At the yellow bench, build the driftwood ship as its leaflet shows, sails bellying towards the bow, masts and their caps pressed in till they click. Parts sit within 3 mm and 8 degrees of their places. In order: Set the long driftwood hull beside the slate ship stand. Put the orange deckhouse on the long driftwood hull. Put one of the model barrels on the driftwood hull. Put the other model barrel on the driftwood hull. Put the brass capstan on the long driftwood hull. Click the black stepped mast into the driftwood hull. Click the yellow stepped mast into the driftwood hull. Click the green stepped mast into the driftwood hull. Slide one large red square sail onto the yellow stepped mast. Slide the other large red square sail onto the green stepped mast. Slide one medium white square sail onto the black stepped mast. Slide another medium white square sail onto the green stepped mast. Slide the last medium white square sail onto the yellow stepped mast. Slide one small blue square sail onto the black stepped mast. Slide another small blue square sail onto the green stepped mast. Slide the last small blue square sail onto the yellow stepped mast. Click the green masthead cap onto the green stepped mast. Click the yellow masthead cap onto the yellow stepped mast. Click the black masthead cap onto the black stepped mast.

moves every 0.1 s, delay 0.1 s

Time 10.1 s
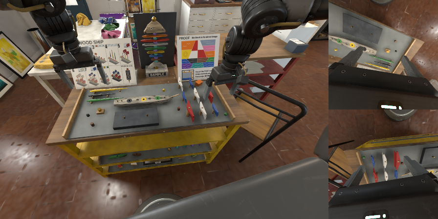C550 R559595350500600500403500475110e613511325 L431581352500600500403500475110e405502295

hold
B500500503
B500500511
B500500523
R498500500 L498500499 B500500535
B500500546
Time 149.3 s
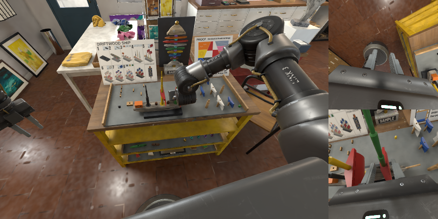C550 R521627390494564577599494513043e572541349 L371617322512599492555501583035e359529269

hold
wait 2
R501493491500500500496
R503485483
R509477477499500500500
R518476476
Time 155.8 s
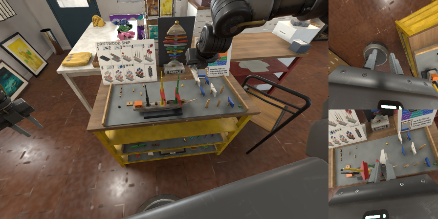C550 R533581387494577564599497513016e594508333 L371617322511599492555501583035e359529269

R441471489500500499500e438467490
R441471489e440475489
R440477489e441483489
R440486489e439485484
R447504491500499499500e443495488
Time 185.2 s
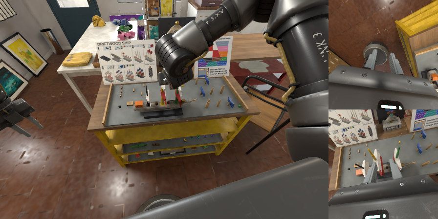C549 R513596378494567574599495513035e558509339 L371617322512599492555500583035e360529269

R563527496494500500500e570522504
R562527496494500500500e575525498
R561527499494500500500e584538492
R562527502494500500500e591547483
R563528506495501500500e588555474
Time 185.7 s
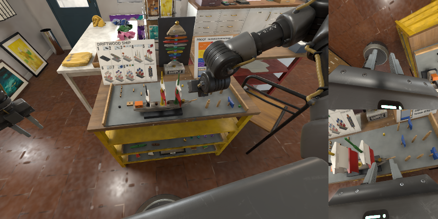C549 R544609377494574567599497513035e594519339 L371617322512599492555500583035e360529269

R563528510495501500500e580548464
R561528513495500500500e566538460
R558526516495500500500
R557526520495500500500
R556526523495500501500
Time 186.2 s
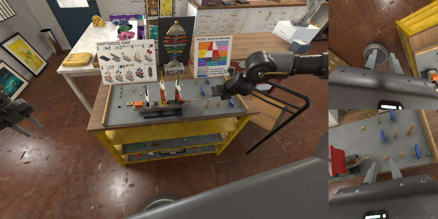C549 R574623383494580559599498512035e630541322 L371617322512599492555500583035e359529269

R557527526494500501500
R555527526495500500500e510510489
R548524524496500500500
R541522520496500500500
R530518515e500512501
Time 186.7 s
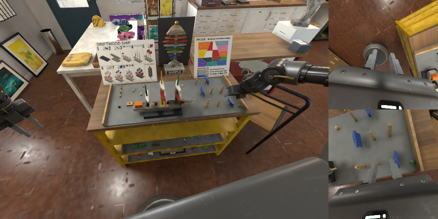C550 R601636395494585552599500512035e639549313 L371617322511599492555501583035e359529269

R520515510498500500500
R512511505
R507508504
R503506502
R501504501
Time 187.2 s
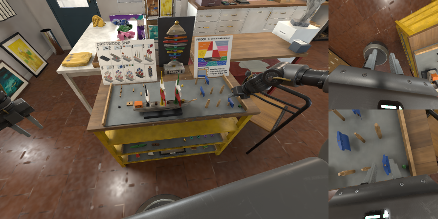C550 R610643399494587550599500512035e638553315 L371617322511599492555500583035e359529269

R501502500
hold
hold
hold
R500508499
R500516499
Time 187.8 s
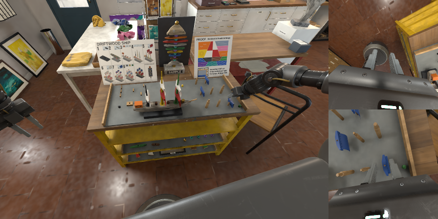C550 R610643399494587550599500512035e638553315 L371617322511599492555500583035e359529269

R500520499
R500517500
R500510500
hold
hold
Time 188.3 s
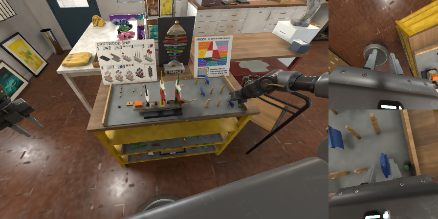C550 R610651399494587550599500512035e636556316 L371617322511599492555501583035e359529269

hold
R500500499500500500465
hold
R500500500
hold
hold
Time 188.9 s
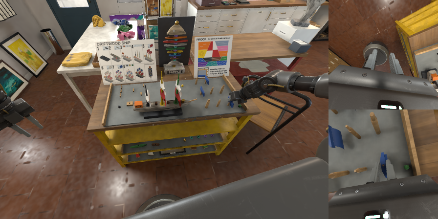C550 R610651398494587550599500512013e636556316 L371617322511599492555500583035e359529269

hold
R500498500
R500493500
R500488500
R500485500
R499477500
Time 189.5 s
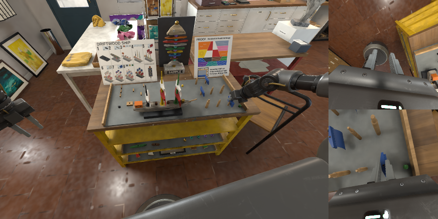C550 R610648398494587550599500512013e637555315 L371617322511599492555501583035e359529269

R499466500
R491455499
R476449496e499479501
R460450493499500499500e492476508
R448456491e486476514
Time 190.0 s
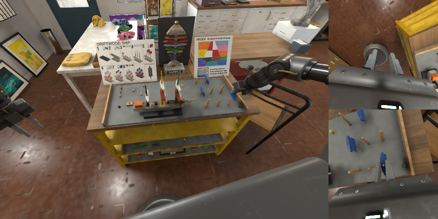C550 R604628398494586550599500512013e638546314 L371617322511599492555501583035e359529269

R442462491
R440464490500500499500
R440466490
R440467490
R440467490499500499500e459470527
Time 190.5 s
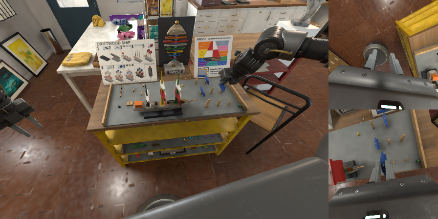C550 R575609393495586550599499512013e626535325 L371617322511599492555501583035e359529269

R439466489e455467525
R440466489e449461521
R440467489500500499500e446459516
R441466490e443453509
R440466489e441456505
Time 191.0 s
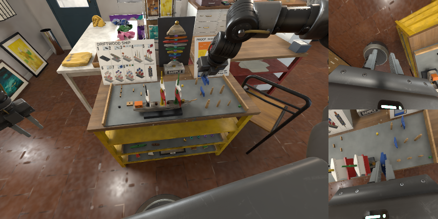C550 R545592388496587550599498512013e600516334 L371617322511599492555501583035e359529269

R440466489500499499500e442460500
R441467489e440463495
R441467490e441467491
R440466490500500500500e440469487
R440469489e439472483
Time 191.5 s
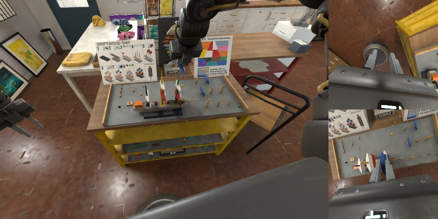C550 R515576383497587550599496513013e571497332 L371617322511599492555501583035e359529269

R440473489e439479483
R444490490500500499500
R452514492
R467537495
R483549498
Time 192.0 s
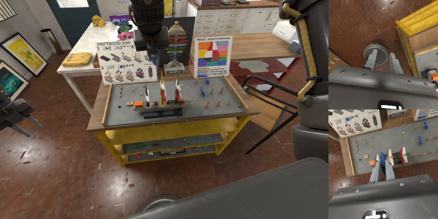C549 R490570379498587549599495512013e548494328 L371617322512599492555500583035e360529269

R496553500
R501552500
R501546499
R500536499
R500525499
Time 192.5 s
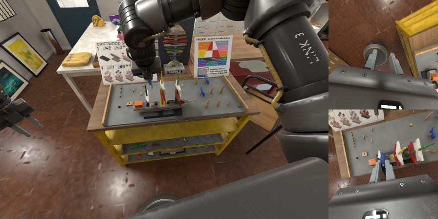C550 R485597378498587549599495513013e540510336 L371617322511599492555500583035e359529269

R500517500
R501511500
R501507500
R500503500
R500501500
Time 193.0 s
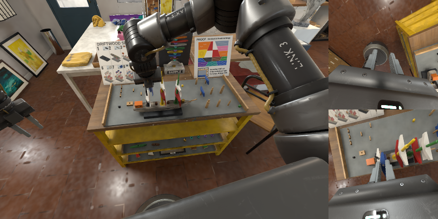C550 R485604378498587550599495513013e540514338 L371617322511599492555500583035e359529269

hold
hold
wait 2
R499500501
R497500502
R496500503
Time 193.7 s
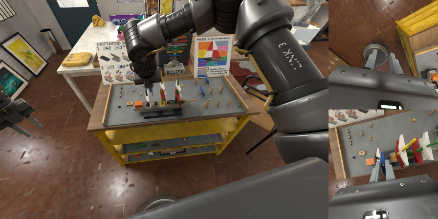C550 R485604378498587550599495513013e539514338 L371617322512599492555500583035e359529269

R496500504
R497501505
R497501505
R496501504
R496500504499500500500
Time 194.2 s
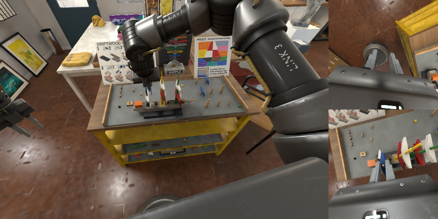C550 R483604380498587550599495513013e538516338 L371617322511599492555501583035e359529269

R496500504
R496500504
R496500505
R496500505
R496500505
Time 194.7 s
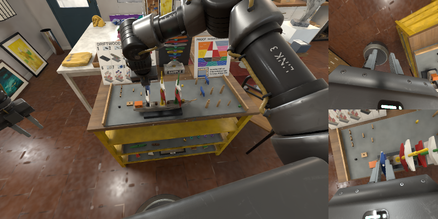C550 R481604383498587549599495513013e536516338 L371617322512599492555500583035e359529269

R496501504500500499500
R497501504
R497502503499500500500
R498503503
R499505502
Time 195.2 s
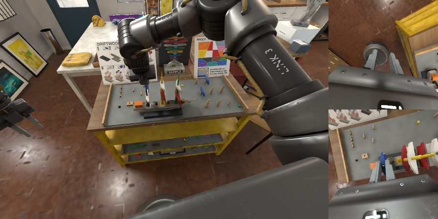C550 R479605385498588548599495513013e534518338 L371617322512599492555500583035e359529269

R500506501
R500506500
R500505500
R500506500
R500506500
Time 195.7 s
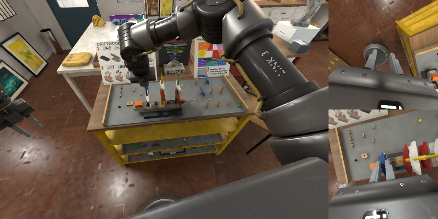C550 R479608385498588548599495513013e533520338 L371617322512599492555500583035e359529269

R500506499
R500506499
R500506500
R500506500
R500506500
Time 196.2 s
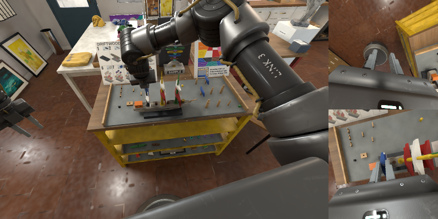C550 R479611385498588548599495513013e533522339 L371617322512599492555500583035e359529269

R500506500
R500506500
R500505500
R500504499
hold
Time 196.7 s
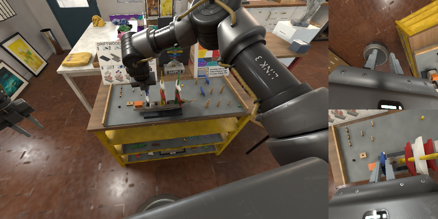C550 R479614385498588548599495513013e532524340 L371617322512599492555500583035e359529269

hold
hold
R500501500500500500522
hold
hold
hold
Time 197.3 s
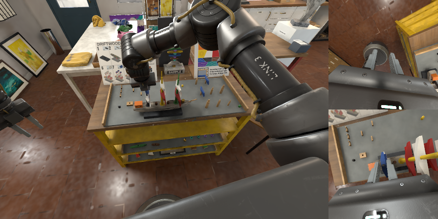C550 R479615385498588548599495513027e532524340 L371617322512599492555500583035e359529269

hold
R501499500
hold
hold
hold
R500491495
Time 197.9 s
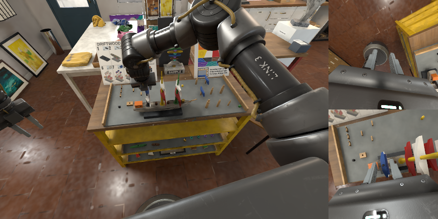C550 R479614385498588548599495513035e532524340 L371617322512599492555500583035e359529269

R500480490
R501466487
R505459485
R523467484501500500500e524470495
R543483483e540476501
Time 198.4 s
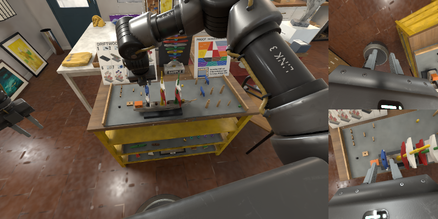C550 R480601380498587548599495513035e535516337 L371617322512599492555500583035e360529269

R557500483502500501500e550487506
R563511483502500501500e553495507
R564517482502500501500
R563518482502500501500
R562519486502500501500
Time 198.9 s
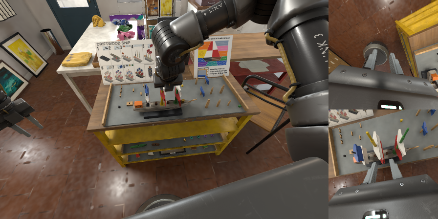C550 R512604370496585552599497513035e564510340 L371617322512599492555500583035e359529269

R563521491502500500500
R563522501503501501500e559519500
R560523512503500501500e566527497
R555523525503500501500e575541493
R549523536503500501500e571546488
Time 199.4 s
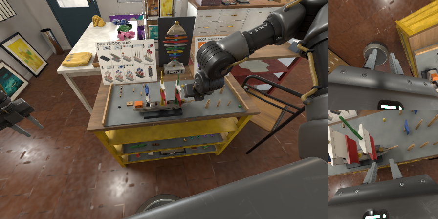C549 R542615372495582557599498513035e596523339 L371617322512599492555500583035e359529269

R542522546503500501500
R535519553503500501500
R528518558503500501500
R524517561504500501500e511520497
R521517561504500502500e503523502
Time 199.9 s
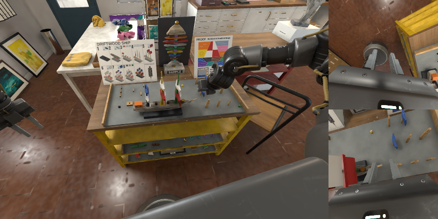C550 R558624395494580560599498512035e613537335 L371617322511599492555500583035e359529269

R520518559e498526504
R517523552503499501500
R513524544503499501500
R508523530
R504519518
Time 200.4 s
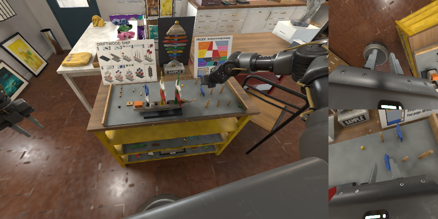C550 R568635421493577563599499512035e611549337 L371617322511599492555501583035e359529269

R500515509501500501500
R499511504
R498507502
R499505501
hold
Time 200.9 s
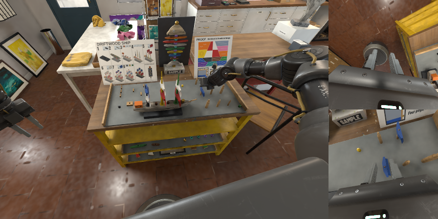C550 R569642424492577563599500512035e608555339 L371617322511599492555500583035e359529269

hold
hold
R500509499
R500517499501500500500
R500522499
R500518500
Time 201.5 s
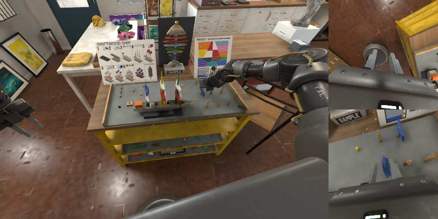C549 R569646424492577564599500512035e608558339 L371617322512599492555500583035e359529269

R500511500
hold
hold
hold
R500500499500500500465
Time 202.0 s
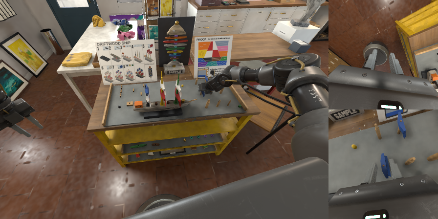C550 R569650424492576564599500512035e607561339 L371617322512599492555500583035e359529269

hold
hold
hold
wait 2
R500499501
R500494501
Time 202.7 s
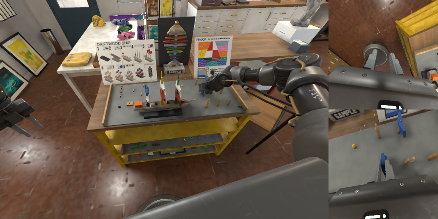C549 R569650424492576564599500512012e607561339 L371617322512599492555500583035e359529269

R500489500
R500486500
R500481500
R500472500
R497461496e507473497
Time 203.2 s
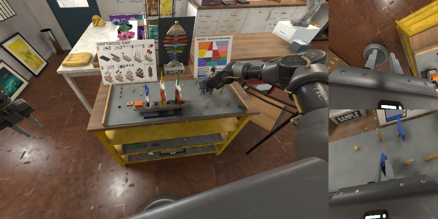C550 R569644424492576564599500512012e609556338 L371617322512599492555501583035e359529269

R490452490
R481449481
R473451472499500499500
R467455467
R465459465500500498500
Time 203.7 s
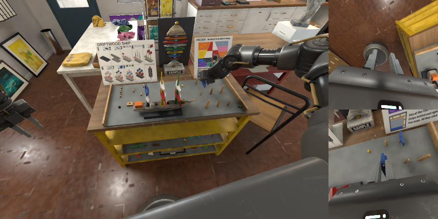C550 R562623417492576564599500512012e612544337 L371618322511599492555501583035e359530269

R463461464e483469503
R463462463500500498500e477466504
R463462463
R463462463499500498500
R465465465
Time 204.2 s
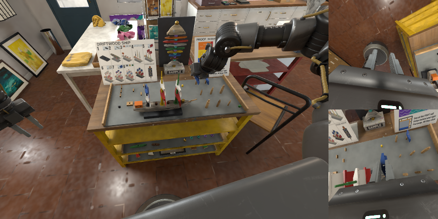C550 R545603400494576565599497513012e604528338 L371617322511599492555500583035e359529269

R470471469e466467500
R476478475500500499500e469466496
R482486482e474471495
R487492487
R492497491
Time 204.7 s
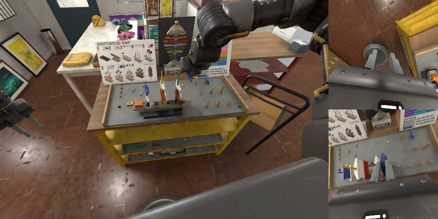C549 R530589385495576565599496513012e588511337 L371617322512599492555500583035e359529269

R495500495
R497502497
hold
R500501499
hold
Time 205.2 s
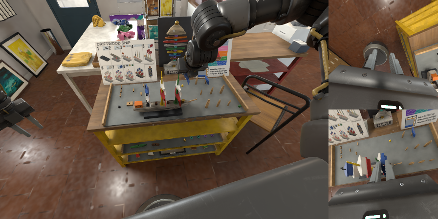C550 R528589383495576565599496513012e586510337 L371617322511599492555501583035e359529269

hold
R500500500
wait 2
R499500501
R498500503
R496501504
R496501504
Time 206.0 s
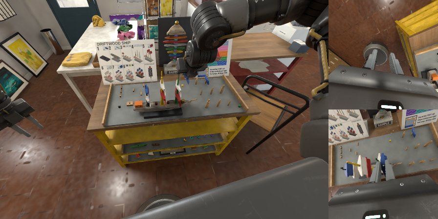C550 R528589384495576565599496513012e586511337 L371617322512599492555500583035e359529269

R496501504
R496501504
R496501504
R496500505
R495500505
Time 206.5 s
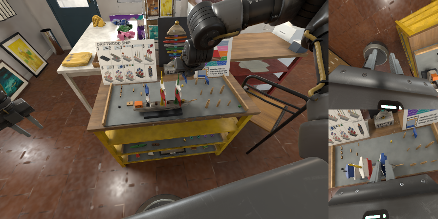C550 R525590386495576565599496513012e584512338 L371617322512599492555500583035e359529269

R495501504
R496501504
R496500505
R496500505
R496501504
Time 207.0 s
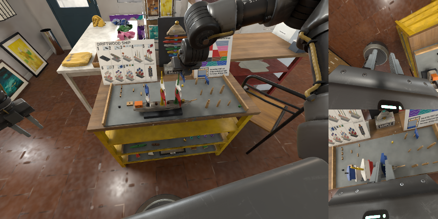C550 R523590388495576565599496513012e581513339 L371617322512599492555500583035e359529269

R496501504
R496501504
R497503503
R498505501
R499506500
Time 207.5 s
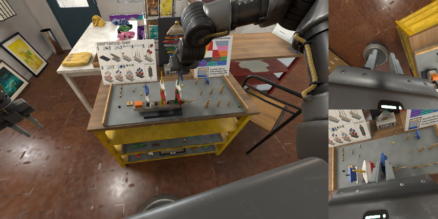C550 R521591390495576565599496513012e580514340 L371617322512599492555500583035e359529269

R500506500
R501506500
R501506500
R500506500
R500506500
